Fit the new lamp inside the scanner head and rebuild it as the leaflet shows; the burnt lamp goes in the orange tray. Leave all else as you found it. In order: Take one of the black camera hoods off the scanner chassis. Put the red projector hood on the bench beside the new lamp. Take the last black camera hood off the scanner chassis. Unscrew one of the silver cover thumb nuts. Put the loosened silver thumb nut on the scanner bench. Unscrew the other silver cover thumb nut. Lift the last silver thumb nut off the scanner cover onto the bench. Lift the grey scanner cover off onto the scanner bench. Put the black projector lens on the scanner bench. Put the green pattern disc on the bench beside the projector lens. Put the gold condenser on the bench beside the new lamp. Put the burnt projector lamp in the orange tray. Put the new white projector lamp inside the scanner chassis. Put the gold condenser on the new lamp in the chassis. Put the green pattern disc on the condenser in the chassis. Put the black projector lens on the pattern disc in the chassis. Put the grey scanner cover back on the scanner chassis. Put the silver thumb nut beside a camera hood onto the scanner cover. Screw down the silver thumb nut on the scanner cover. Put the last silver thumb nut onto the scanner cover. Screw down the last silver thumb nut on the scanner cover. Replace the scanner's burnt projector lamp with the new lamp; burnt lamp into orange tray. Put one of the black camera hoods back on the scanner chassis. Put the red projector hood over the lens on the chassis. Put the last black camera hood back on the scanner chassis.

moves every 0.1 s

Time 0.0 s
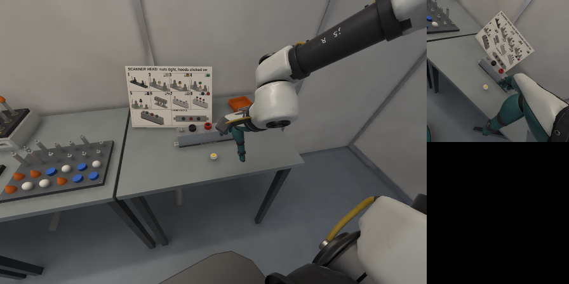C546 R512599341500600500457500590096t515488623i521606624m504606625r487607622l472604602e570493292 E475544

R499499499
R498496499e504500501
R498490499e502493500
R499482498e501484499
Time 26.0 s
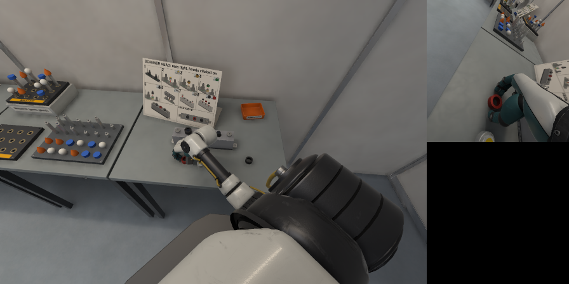C553 R462676356500600500407500537043t515518624i523579625m506575625r490540564l479539558e528633283 E459553

R500461504500513500500t502525494i499488498m500489497r500501498l500501498
R501453509500519500500t500496500i500499500m500502500r500500501l500500501
R501452518500525499500
R502456527500528499500m500507502
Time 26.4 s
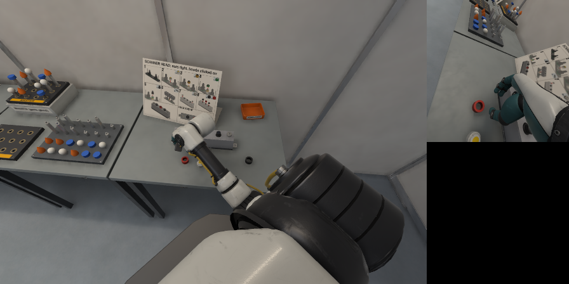C553 R463658362500600500422500563039t515521624i523575625m506575625r490540565l478539559e525633284 E459553

R504466536500528500500r500500501
R505477544500526500500
R506491543500523499500
R505504536501519499500
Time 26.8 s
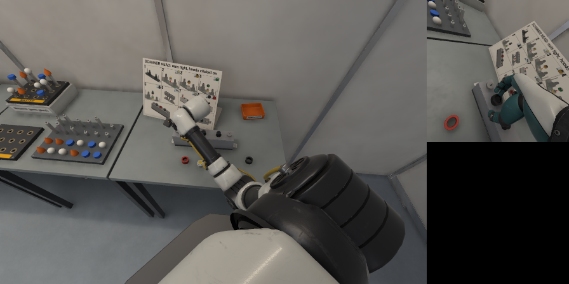C553 R466651379500600499449501586043t515518624i523576625m506576625r490540566l478539559e519629294 E459553

R503514523501513499500
R501518510501507500500
R500516501501503500500
R500509498
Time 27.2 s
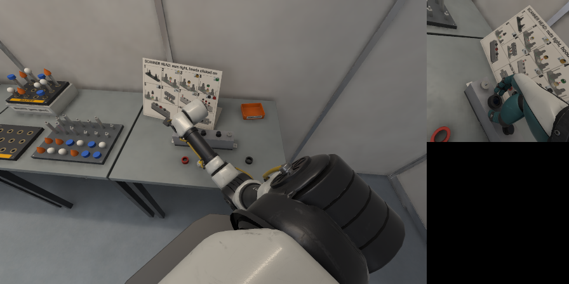C553 R466658384500600499458500591043t515518624i523576625m506576625r490540566l478539559e517628296 E459553

R500502499
R500500499
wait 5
R500498498
hold
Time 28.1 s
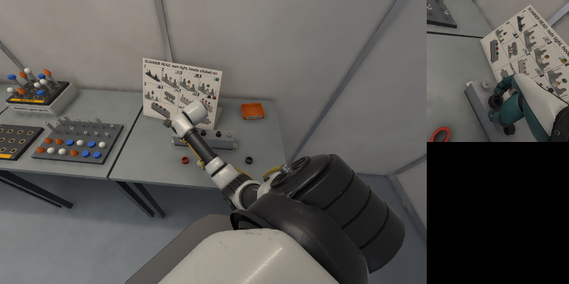C553 R466658384500600500458500591043t515518624i523576625m506576625r490540566l478539559e517629295 E459553

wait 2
Rt500505500i500495500m500495500
hold
Rt500505500i500495500m500495500
Rt500504500i500495500m500495500
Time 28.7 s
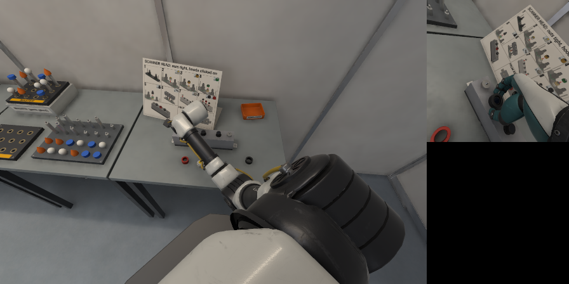C553 R466658384500600500458500591034t515522624i523571625m506571625r490540566l478539559e517629295 E459553

Ri500496500m500495500
Rt500503500i501500500m500500499
Rt500499500i500499500m500499499
Rt500510498i499494499m500494498r500500499l501500499
Rt501520494i498488497m500488496r500500497l501500497
Rt502527491i498485496m499485495
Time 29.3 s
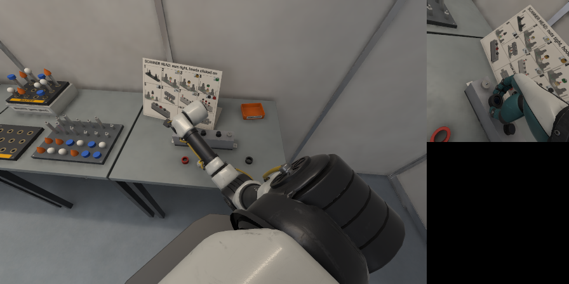C553 R466658384500600500458500591027t515526624i524568625m506568625r490540565l479539558e517629295 E459553

R500494499r500500497l501500497
R500487498r500500497l501500497
R497481499i498485496m500485495
R490480500r500500497l500500498
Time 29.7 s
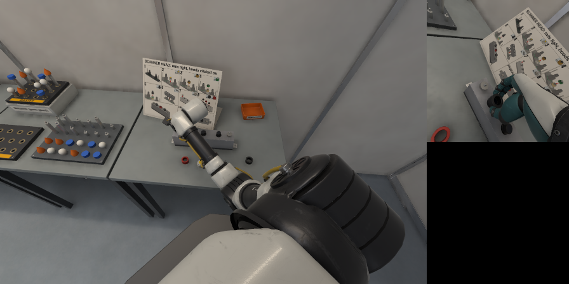C553 R466655384500600500458500591026t515527624i523567625m506568625r490540561l480539555e516628296 E459553

R477483501t502523492i499488496m500487495l500500498
R461487503t501518495i499491497m500490496r500501497l500501498
R451493504
R448502505l500501499
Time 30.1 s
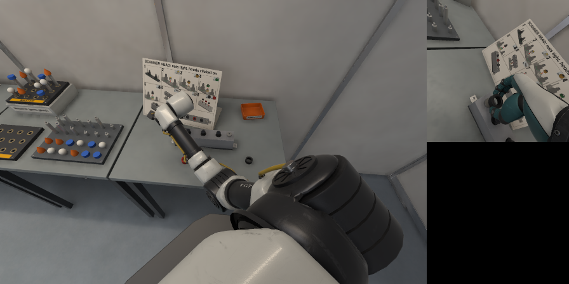C553 R452650385500600500458500591026t515526624i524567625m506567625r491541558l479540552e502624298 E459553

R451514504t502520494r499501499l500501499
R459527503t502523493i499490498m499488496
R470539502t502526491i499488497m499487495r499501499l500501499
R480546501t502527491r500501499
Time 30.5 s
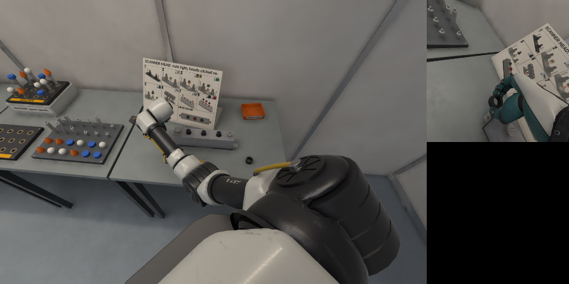C553 R435661387501600499458501591026t515526624i524567625m506567625r490541557l479541551e489617300 E459553

R489545500i498487496r500502499
R495539499m500486494
R499527499
R501513498
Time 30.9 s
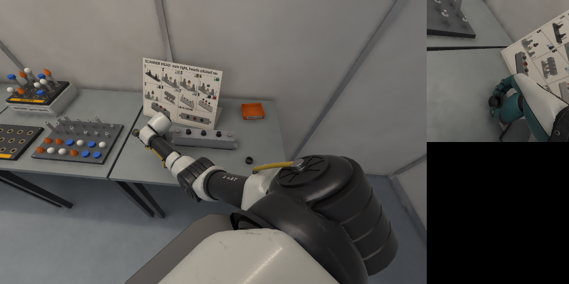C553 R431677387500600499458501591026t515526624i524567625m506567625r490543556l478541551e487614301 E459553

R501502499t502524492i499489497m500488495
Rt502519495i499492498m500490497
hold
R500499499
Rm500490496
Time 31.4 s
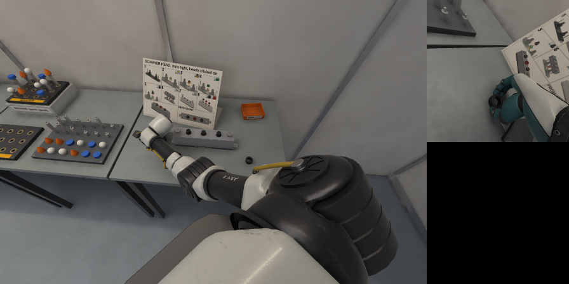C553 R431678388500600500458500591026t515526624i524567625m506567625r490543556l478541551e487614302 E459553

hold
Rt502521494i499491498m500489496
Rt501511498i499495499m500495498
Rt499500500i499500500m499500500
R500500498t500498500i500502500m500502500
Rt500496500i500504500m500504500
Rt500495500i500507500m500507500r500499502l500499501
Rt500494500i500507500r500497503l500498505
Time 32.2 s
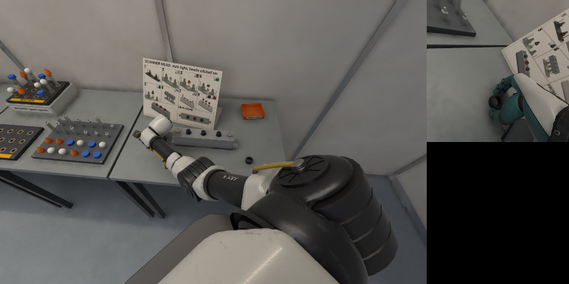C553 R431678388500600500458500591037t515521624i524572625m506573625r490542557l478541551e487614302 E459553

Ri500506500m500503500r500499505
Rt501496500i500505500r500499503
R500499499r500500502l501500502
R500498499i500502500r500501504l501500502
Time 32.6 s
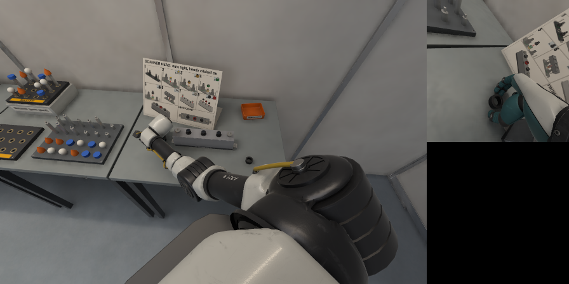C553 R431678388500600500458500591044t515517624i524577625m506574625r490541561l478539556e487614302 E459553

R501490499500505500500t501500500i500502500r500499505l501500504
R501475498500513500500t500511499i500495500m500496499r500499503l500500502
R501463498500522500500t501522496i499489499m500490498r500500498l500501498
R503458498500529500500t499500500i500498500m500501500r500500501l500500501
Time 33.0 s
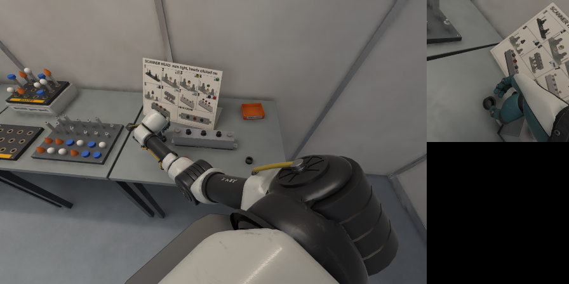C553 R432668387500600500480500598023t516531622i523570625m506568624r490541563l478540557e485615299 E459553

R506458498501534499500l500500501
R509461498501536499500r500500502
R514464498500537500500
R519467497500537500500
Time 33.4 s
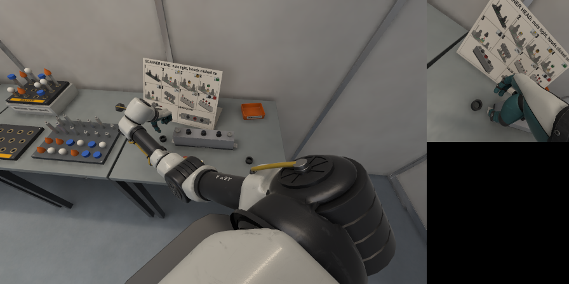C553 R437653387499600500531500595040t515519624i524574625m506574625r490540566l478539559e480610300 E459553

R525475496500536499500
R531485496500536499500
R535498496500536499500
R534512496500534499500
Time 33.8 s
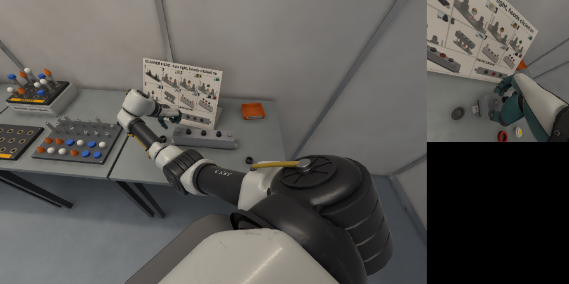C553 R449650386500600501574500567040t515519624i524574625m506575625r490541566l478539559e479607303 E459553

R524521496499527500500
R513523497499517500500
R504517498500508499500
R501509498
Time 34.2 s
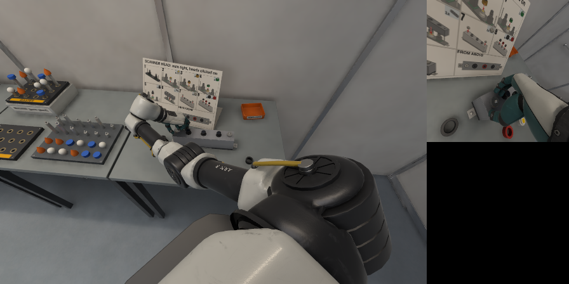C553 R454659385500600500587500549040t515519624i524574625m506575625r490541566l478539559e479604307 E459553

hold
R500499498
hold
hold
R500498499
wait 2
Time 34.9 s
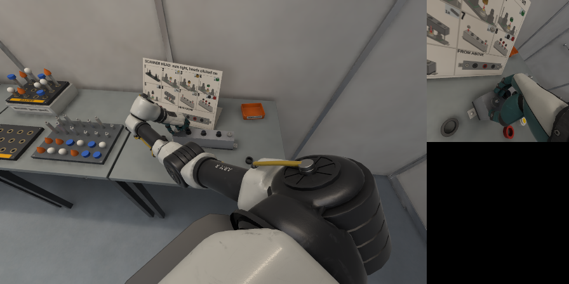C553 R454659385500600500587500550040t515519624i524574625m506575625r490541566l478539559e479604307 E459553

Rt500505500i500495500m500496500
hold
Rt500505500i500495500m500496500
Rt500504500i500495500m500496500
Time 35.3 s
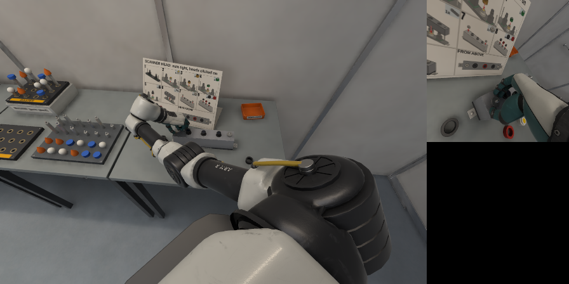C553 R454659385500600500587500550030t515525624i524569625m506570625r490541566l478539559e479604307 E459553

Rt500503500i500496500m500496500
Rt500503500i500495500m500496500
Rt500504500i500495500m500496500
Rt500499500i500495500m500496500
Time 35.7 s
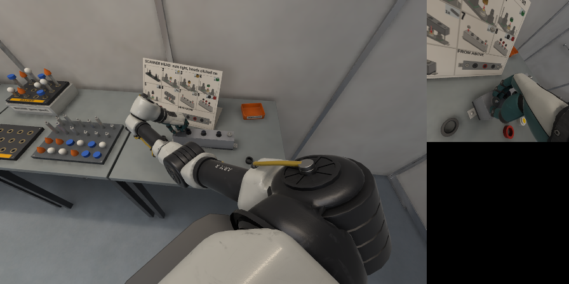C553 R454659385500600500587500550022t515527624i524563625m506565625r490541566l478539559e479604307 E459553

Ri500495500m500496500
Ri500500499m500496500
Ri500501500m500496500
Rm500496500
Rt501504500i500499500m500499500
Rt501511498i499495499m500496498r500500498l501500499
Rr500500497l501500497
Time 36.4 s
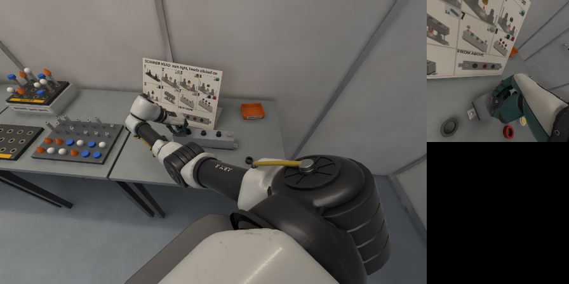C553 R454659385500600500587500550019t515527624i524562625m506561625r490541565l478539559e479604307 E459553

Rt501510497i499495498m500495497r500500497
R500498499500496500500t501512497i499494498m499494497r500500497l501500498
R500498498500489500500t501514496i499493498m499493497r500500497l501500498
R500498498500477501500l500500498
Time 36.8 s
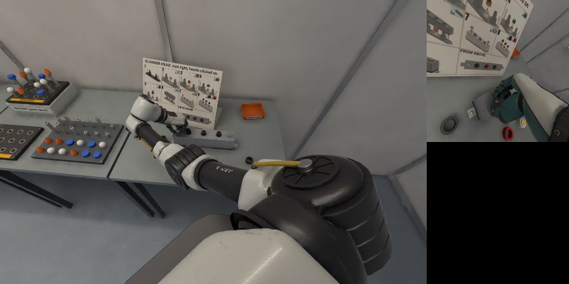C553 R454659385500600500583500556018t515528624i524561625m506560625r490540561l479540556e480606305 E459553

R500498498500463501500t501515496i499492497m500492497r500500497l500500498
R500498498500454500500t500515496i499491497m500491497l500500498
R500498498500449500500t500517495i498490497r500501497l500501498
R499498498500447500500t500519494i498488496m500489495l500501498
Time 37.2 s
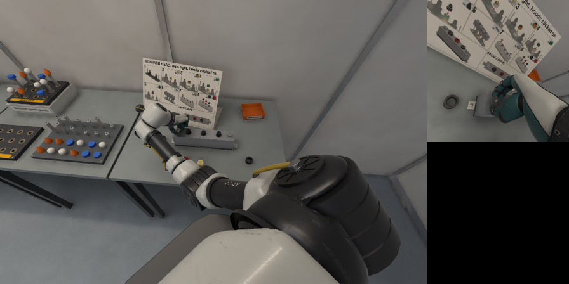C553 R454659385500600499536501593017t516529624i524562625m506560625r490540558l479540553e491620296 E459553

R500499498501446500500t499520494
R500499498500446501500r499501499l500501499
R500498498500447501500t499520493
R500499498499446500500
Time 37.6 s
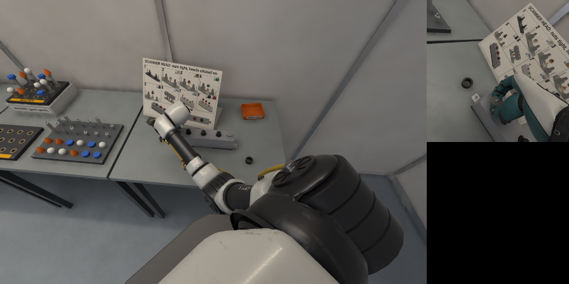C553 R454659385500600500460500592016t516530624i525561625m507560625r490542557l478541551e505626296 E459553

R500499497499446500500r500502499
R500499497499446500500
R500499497499446501500
R501499497498447501500
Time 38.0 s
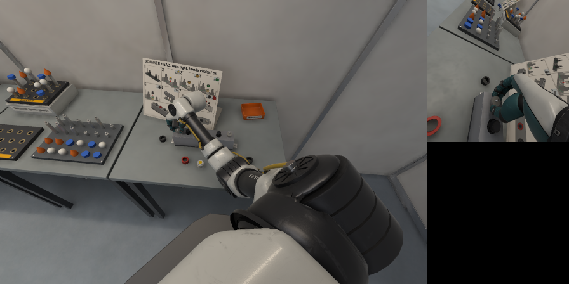C553 R454659385501600501407500537016t515530624i525561625m507561625r490543556l478541551e514621308 E459553

R501499498498448500500
R502498498498454500500
R502498497499472501500
R502498498499489500500
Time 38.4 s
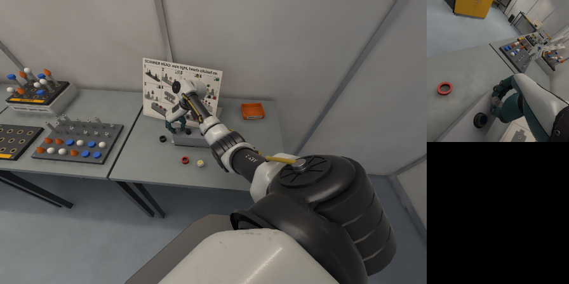C553 R454659385500600501403500477016t515529624i524561625m507560625r490543556l478541551e509609321 E459553

hold
hold
R502498498500503500500t501518495i498490497m499489496
R502498498500509500500t501508498i499495499m500495498
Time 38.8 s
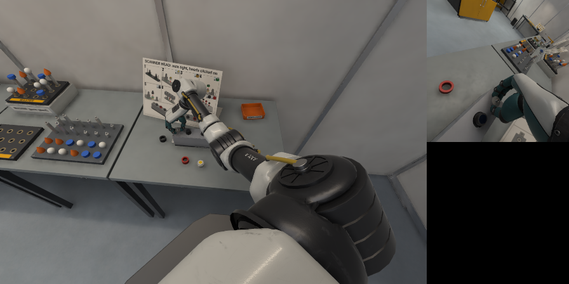C553 R454659385499600501403500475016t514529624i525561625m506561625r490543556l478541551e509609321 E459553

R502498498500526499500t500499500i500501500m500501500
R501498498499544499500t501498500i500503500m500502500
R501499498500553500500t501496500i500504500m500503500
R501499499500556500500t501496500m500502499
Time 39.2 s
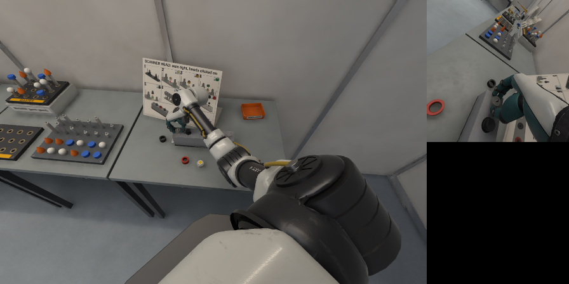C553 R454659385500600500404500528023t515527624i525564626m507565626r490543556l478541551e514619311 E459553

R500499499500556500500t500499500m500501499
R499498499501556500500i500501499
R498498499501557500500
R499498499501557500500
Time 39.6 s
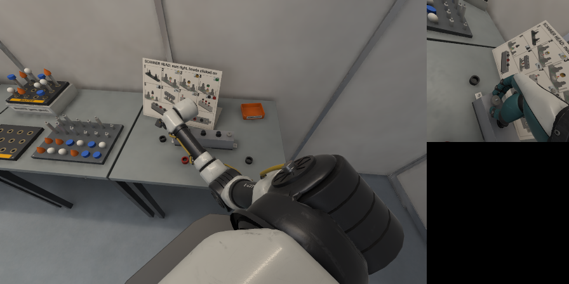C553 R454659385500600499453501588026t515526624i525566625m507566625r490543556l478541551e506626297 E459553

R499498499501557499500
R499498499501557499500i499501500m500502500r500498502l500499501
R499497500501557499500r500498503
R499497500501556499500l501498505
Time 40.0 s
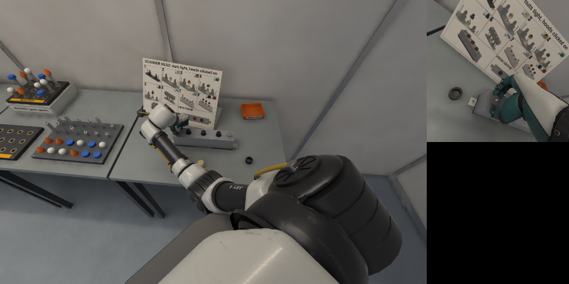C553 R454659385500600499532501595027t515526624i524567625m507567625r490542558l478541552e492620296 E459553

R499497499501552499500r500499506
R499497499501548499500
R500497499501538499500t500499500r500499504l500500502
R501497499501520500500r500500502l500500502
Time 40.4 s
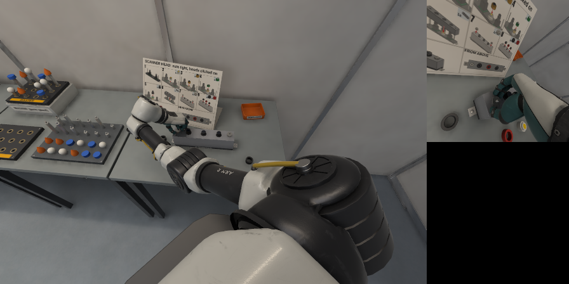C553 R454659385500600500584500554027t515526624i524567625m507568625r490540563l479539557e480606306 E459553

R501497498500507500500i500501500r500500502
Rr500500502l500500502
hold
Rt500504500i500497500m500495500
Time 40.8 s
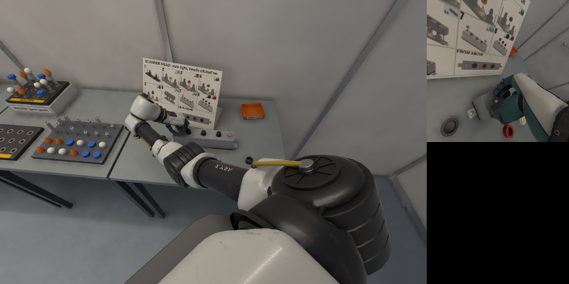C553 R454659385500600500587500549028t515525624i524568625m507568625r490540566l478539559e479604307 E459553

hold
Rm500495500
Rt500498500i500497500m500495500
Rm500498500
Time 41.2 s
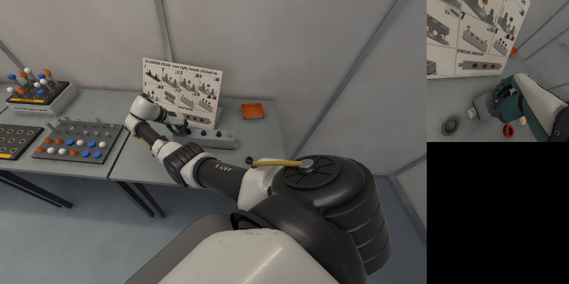C553 R454659385500600500587500549022t514527624i524565625m507563626r490540566l478539559e479604307 E459553

Ri500497501m499500500
Ri500497500
Ri500495500
Rt501502500i499498499m500498499
Rt501509498i499496498m500495498r500500499l501500499
Rt502515496i498493497m500493497r500500497l501500497
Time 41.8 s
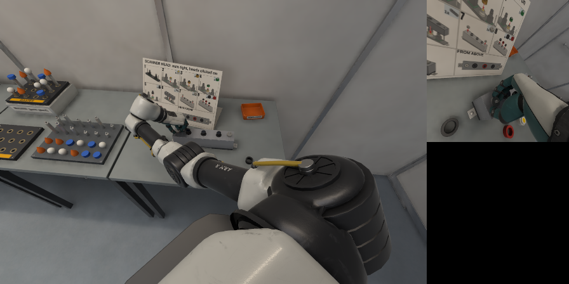C553 R454659385500600500587500549020t515527624i524562625m506561625r490540566l478539559e479604307 E459553

Rt501511497i499494498m500495498
R500498499500493500500t501510498m500495498r500500497l501500497
R500498499500478500500t501509498r500500497
R500498499500465500500l501501498
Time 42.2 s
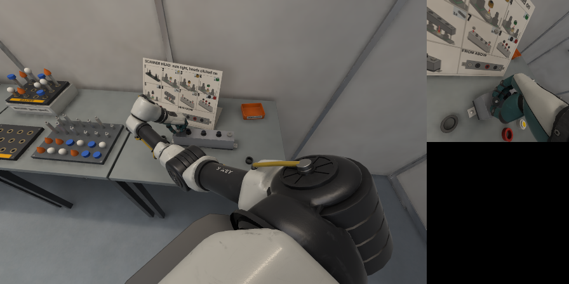C553 R454659385500600499580500560018t515528624i524562625m506561625r490540562l479539555e481608304 E459553

R500498498500455500500r500500497l500500498
R500498498500449500500t500511497i499493498m500494498l500500498
R500499498500445500500t500510497m500495498r500501497l500500498
R500499498500445501500t499511497i499492498m500494498l500501498
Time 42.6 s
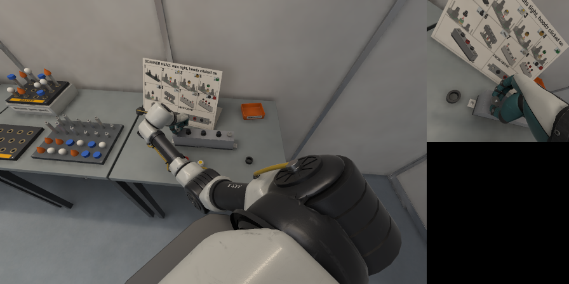C553 R454659385500600499520501598017t516529624i524562625m506561625r490540559l479540553e493622295 E459553

R500499498500446501500t499514496i498491497m500493497
R500499498500446500500r499501499l500501499
R500499498500446500500i498490497l500501499
R500499498499445501500r500501499
